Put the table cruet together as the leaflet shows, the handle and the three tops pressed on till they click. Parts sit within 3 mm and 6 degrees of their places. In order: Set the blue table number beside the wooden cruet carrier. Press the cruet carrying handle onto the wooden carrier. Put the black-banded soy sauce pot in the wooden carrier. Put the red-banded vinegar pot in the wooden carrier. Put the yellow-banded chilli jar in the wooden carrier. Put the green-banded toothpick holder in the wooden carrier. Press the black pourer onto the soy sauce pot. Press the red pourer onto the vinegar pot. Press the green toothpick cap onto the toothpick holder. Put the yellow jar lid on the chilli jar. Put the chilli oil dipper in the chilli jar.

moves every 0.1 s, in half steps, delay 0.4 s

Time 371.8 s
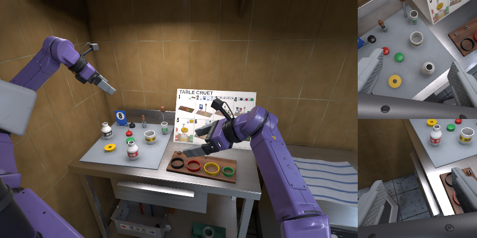C529 R508594379425553540541489591094e547593278 L426568444547577543555512418094e342578391

hold
R500494500 L500494500
R500480500e500482500 L500480500e500482500
R500462500e500462500 L500462500e500462500
R500444500e500446500 L500444500e500446500
R498434499e499438502 L500434497e503438500
R500434500e499438502 L498434499e503438500
R500442500e500442500 L500442500e500442500
R500460500e502454497 L500460500e494456501
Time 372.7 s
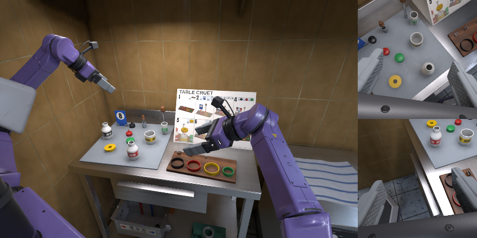C529 R508590379425553540541490591094e547589278 L426564444547577543555512418094e342574391

hold
hold
hold
hold
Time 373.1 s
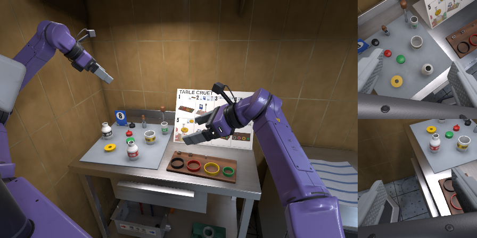C529 R508581379425553540541489591094e547581278 L426555444547577543555512418094e342566391

hold
B502500496
B504500488
B507500479
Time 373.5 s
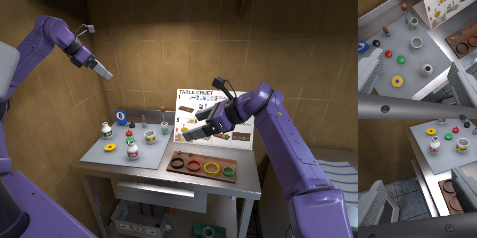C529 R508578379425553540541489591094e547578278 L426553444547577543555512418094e342563392

R506502499 L506500502 B510500470
B514500462
B517499454
R503500500 B519499447
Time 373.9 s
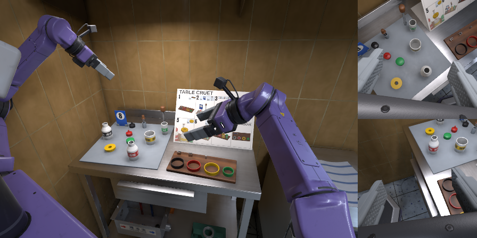C529 R510578378426553541543489590094e547578277 L429552445548577542554512416094e344563393

L503500500 B521499442
L502500497 B523499436
B525498430
R501500498 L504500498 B527498424
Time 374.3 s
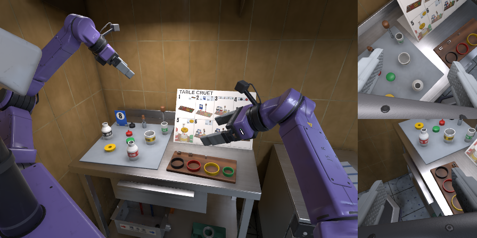C529 R524578371432553550553489584094e548578267 L452552447553577536543512411094e358563405

B528498422
R502500497 B529498420
B530498417
B531497415
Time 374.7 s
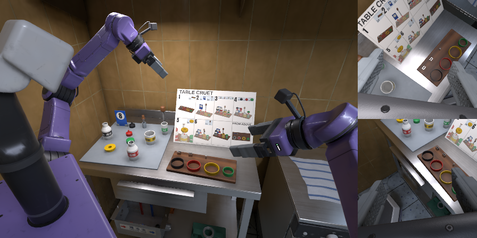C529 R544578356443553562569489572094e548578251 L488553445558577525525512404094e387563421

B531497415
B530497417
B529498420
B529498422
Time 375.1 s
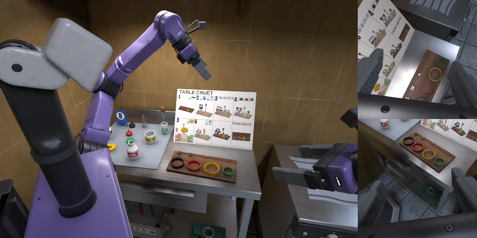C529 R564578333459553574584489554094e543578230 L531553433563577510501512401094e427563434

B528498424
B526498427
B524498433
B522498439
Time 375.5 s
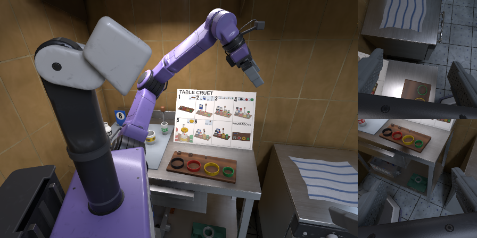C529 R579578305478553582594490532094e532578211 L571553410563577495477512403094e471563437

B520498445
R498500503 B517499453
L498500503 B515499461
B512499467
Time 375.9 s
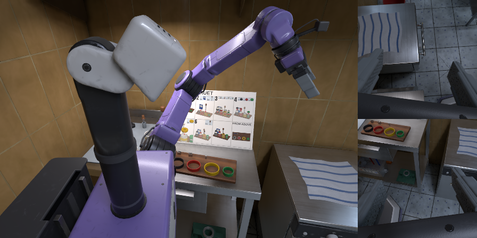C529 R585578279496553585599490511094e519578197 L600553383560577481457512410094e508563431

B509499474
R499498502 L498498503 B505499484
R499498504 L496498505 B502499492
B501499500
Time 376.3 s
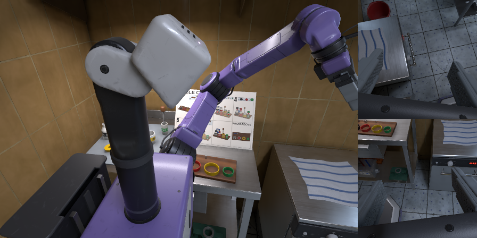C529 R587578261509553584599490496094e508578187 L617553362557577473445512418094e536563420

R499498504 B500499508
B500499517
B500499524
L499500502 B500499532
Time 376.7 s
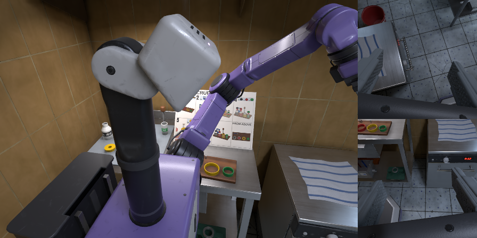C529 R587578258511553584599489494094e506578186 L619552358557577471442512419094e540563418

R500500503 L498500503 B500499540
B500499546
B500499552
B500499558
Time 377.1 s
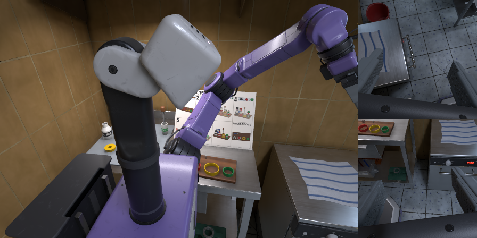C529 R590578264507553584599489499094e511578188 L617553366558577474447512416094e536563421

L499498502 B500499564
R499498502 B500499569
B501499573
B501499577
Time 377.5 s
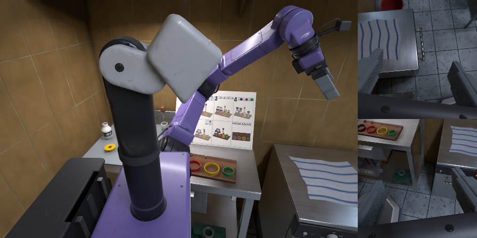C529 R595578282494553585599489513094e527578194 L607553386561577483459512410094e521563429

L499500502 B501499581
R499500502 B500499583
B500499584
B501499585
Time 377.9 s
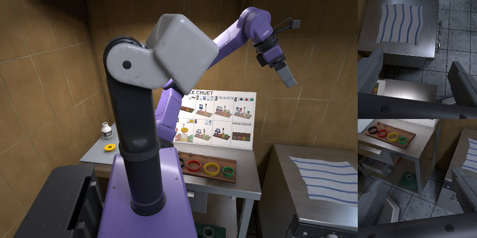C529 R599578312475553581593489536094e556578213 L586552416563577497481512402094e489563437

B501499586
B501499586
B501499585
B501499582
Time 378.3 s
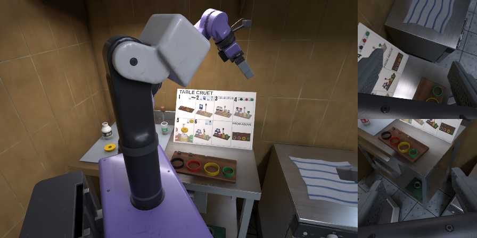C529 R594578343456553572581489558094e577578237 L556552441562577513506512401094e457563438

B501499581
B501499577
R501500498 B501499574
B501498569
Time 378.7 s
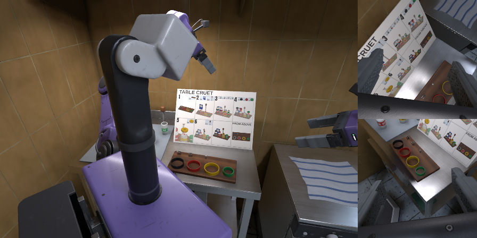C529 R583578373439553559564490576094e593578265 L521552458557577528531512406094e426563430

L501500498 B501498564
B502498558
B502498552
L503500500 B501498547
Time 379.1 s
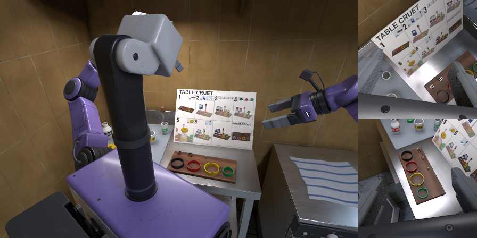C529 R567578396428553544546490588094e600578293 L488552466549577540550512414094e402563418

R501500498 B501498541
B501498532
R502500497 L503498500 B501498524
B501498517
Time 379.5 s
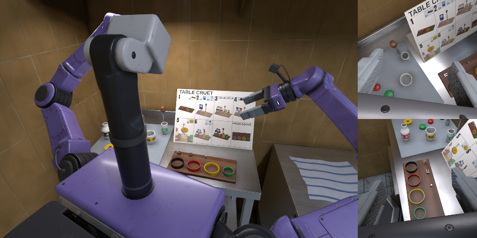C529 R554578409422553533533490594094e601578309 L466553467543577547562512423094e389563408

R504500498 L506500499 B502498509
hold
hold
hold
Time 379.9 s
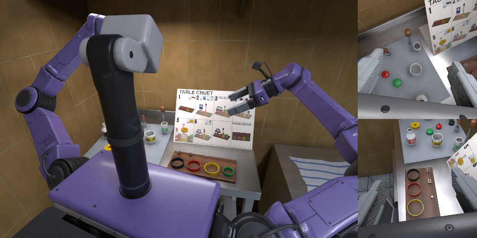C529 R544578416419553526524489597094e601578324 L452552465539577550569512429094e379563399

hold
B500500500
L498504509498498499500
L492516531498494496500
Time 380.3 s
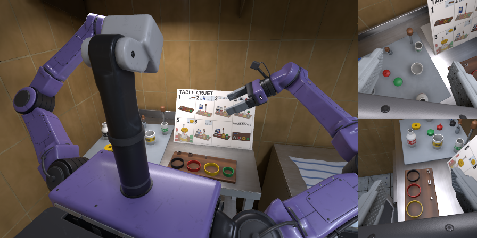C529 R544578417419553525523490597094e601578325 L451553466538577551570512429094e378563398

L479536567495486494500
L463566610490478490500e509534532
L442600647487468488500e512550541
L418636671484460488500e512562547
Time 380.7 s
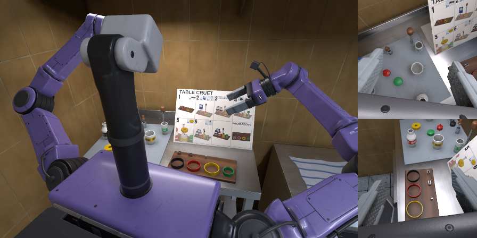C529 R544578416419553525523489597094e601578325 L451553467538577551570511430094e379563399

L391670681484454491500e510574547
L368696671484448495500e506580542
L350712653486446499500e502584534
L345712623486448505500e501578526
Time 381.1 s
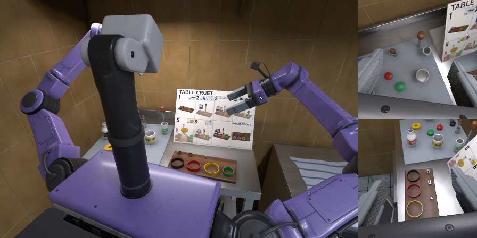C529 R544578416419553525523489597094e601578325 L444566487535579551580502440094e380570404

L350694593488454509500e500570517
L371660561492464511500e498560513
L404614535494474508500e497542508
L442566517
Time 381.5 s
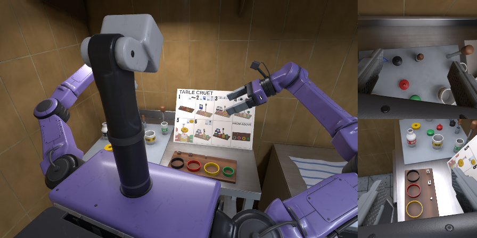C529 R544578417419553525523489597094e601578325 L422598512523583551594496465094e382582411

hold
hold
hold
hold
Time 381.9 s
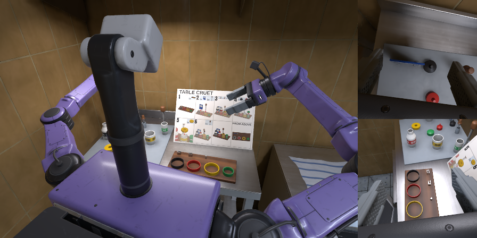C529 R544578417419553525523489597094e601578325 L405619520511586550598499481094e382590412

R508500489 L500512503
R520500473 L501524506
R541500446 L503544510
R559500422 L504558511
R573500403 L504568511
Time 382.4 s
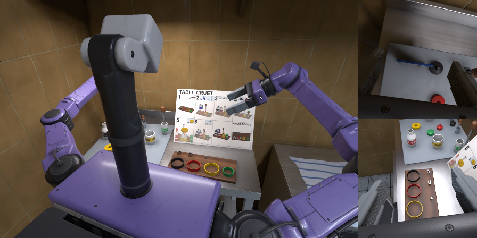C529 R544578416419553525523489597094e601578324 L404620520510586550598500482094e381590412

R579500392 L502566507
R583500387 L502558504
R582500384 L500546500
R584498385 L500532500
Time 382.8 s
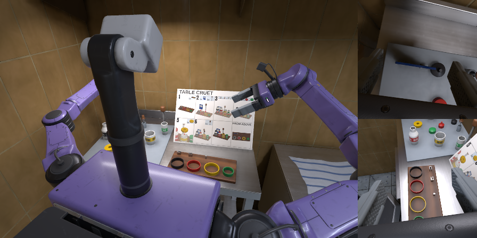C529 R549578410419553526524489597094e603580318 L404626522510586550598499482094e382592413

R583500387 L500522500500500500460
R577500395 L500512500500500500460
R567500408 L500506500500500500460
R550500430 L500502500500500500460
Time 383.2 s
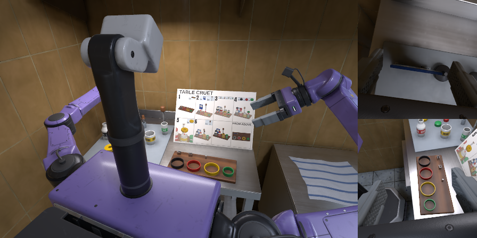C529 R564578391419553526524489596094e606587299 L405637523510586550598500482094e382596413

R534500451 L500502500499500502490
R519500474 L500502500499500502490
R510500487 L500502500499500502490
hold
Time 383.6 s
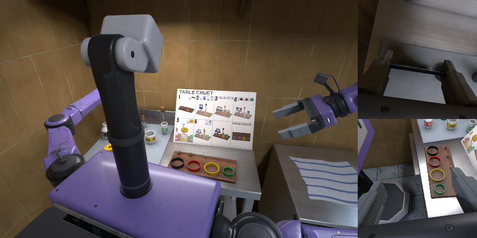C529 R575578374419553526524489596094e605592289 L405638523510586550598500482069e382596413

hold
hold
hold
hold
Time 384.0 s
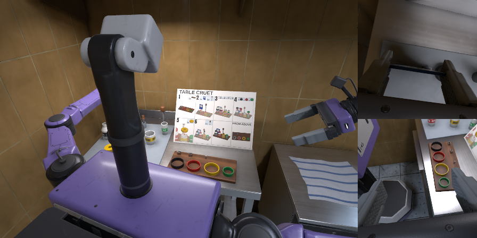C529 R579578370419553526524489597094e605593287 L405638523509586550598500482069e382596413

L500488500
L500470500500500500500
L504440498
L513418490
L537408468500502500500
L564412448
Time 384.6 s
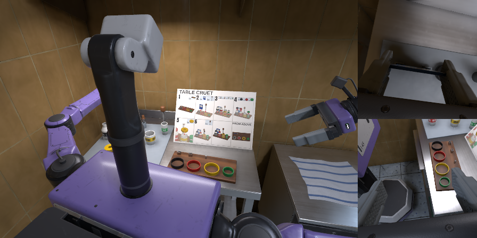C529 R579578370419553525523489597094e605593287 L405637523509586550598500482069e382596413

L590432427500504500500
L607454415
L614474405500504500500
L618488403
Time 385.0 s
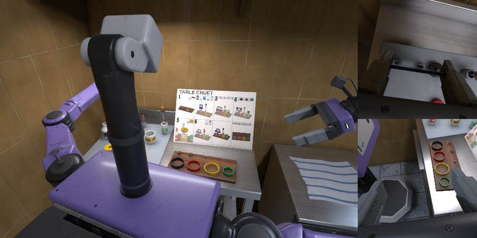C529 R579578370419553525523489597094e605593287 L409624519510586550598500481069e381591412

L619496402498504499500
L621500403e502500501
L621500403498504499500
L622502401
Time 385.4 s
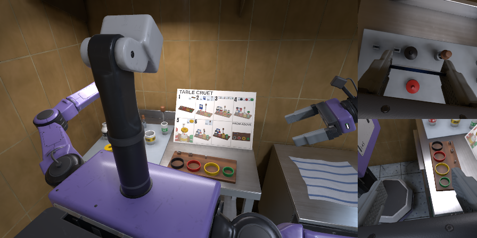C529 R579578370419553525523490597094e605593287 L426618505510586551598500480069e376589408

L622500401497504500500
L622500401499504502500
L619500402500504500500
L619500402500504500500
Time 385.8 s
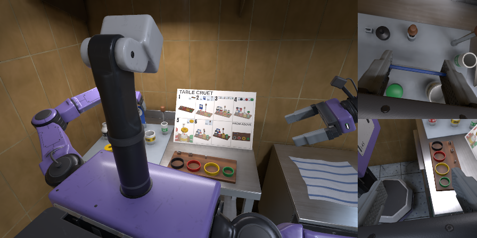C529 R579578370419553525523490597094e605593287 L445618490511586550598500478069e377588409

L619500402
L621500403498504499500e569480532
L619500405e576482532
L618502403500504500500
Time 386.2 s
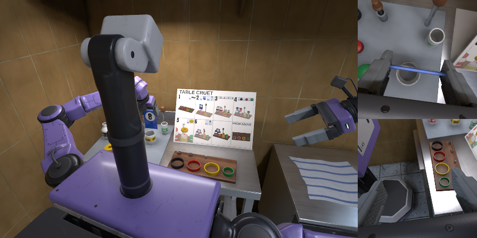C529 R579578370419553525523489597094e605593287 L462618477512586550597500477069e381586411

L618508403500504500500
L614520405500504500500
L601538416500504500500
L583554433
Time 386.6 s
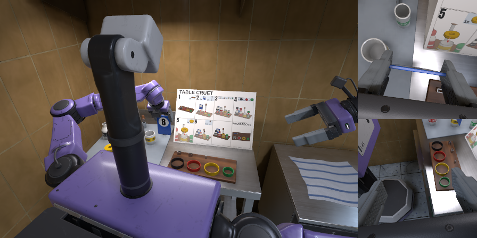C529 R579578370419553525523489597094e605593287 L481618462513586549597500475069e391583416

L556556455498504499500
L529548474
L511530488
hold
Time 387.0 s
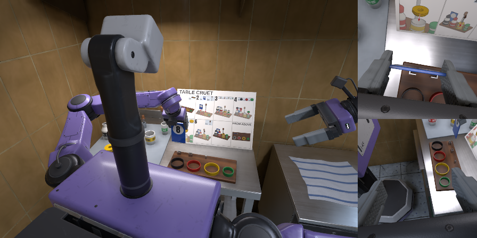C529 R579578370419553525523489597094e605593287 L500623446513586550596501473069e409580421

hold
hold
hold
L500500500
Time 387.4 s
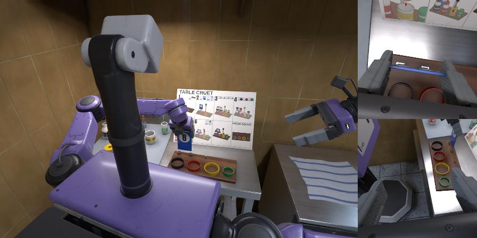C529 R579578370419553525523489597094e605593287 L504629443514586549596500472069e412582422

hold
L499506502
L499512502
L499514502
L499514502
L499512502
L500512500
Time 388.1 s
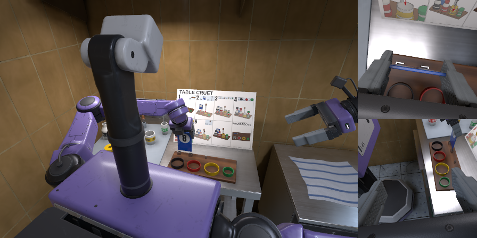C529 R579578370419553525523489597094e605593287 L504629443514586549596500472069e412583422

L500512500
L500510500
L500508500
hold
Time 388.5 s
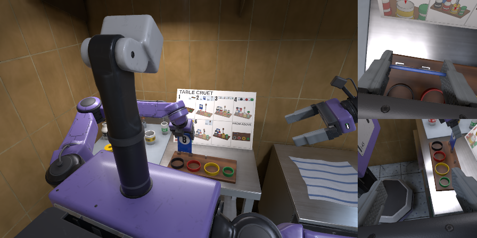C529 R579578370419553525523489597094e605593287 L504632443514586549596500472069e412584422

hold
hold
hold
L498508499500498500500
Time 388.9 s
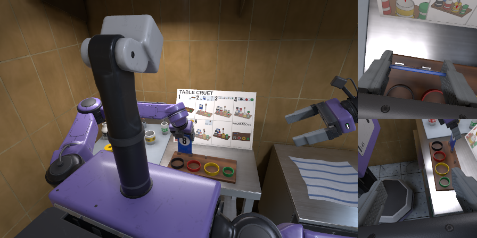C529 R579578370419553525523489597094e605593287 L504633443514586549596500472069e412585423

L498516499
L498520499500494500500
L500518500500494500500
L500512500
L500506500500496500500
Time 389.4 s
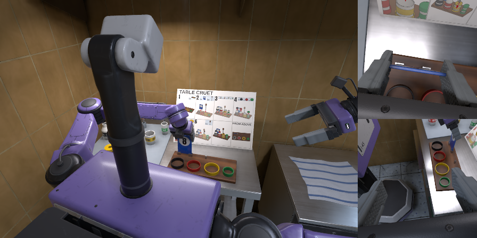C529 R579578370419553525523489597094e605593287 L504634443514586549596500473069e412585423

hold
hold
hold
L499504502500498500512
